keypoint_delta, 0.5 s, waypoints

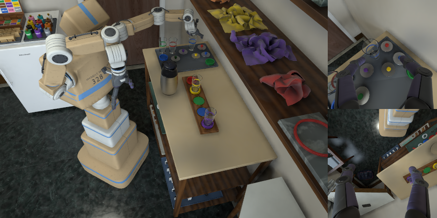R -172 772 713, 0 100 0, 46 0 89, 126, tips 0 -74 146, 0 74 147. L 269 1015 1588, 31 73 60, 89 0 -46, 83, tips 0 50 146, 0 -49 147. Base. Camera 1205, 1 77 64, 100 -2 0

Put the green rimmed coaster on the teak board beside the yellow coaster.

R500500500500501501501501501i500500500 L500500500505501498497501502t500500500i500500500 B432589369
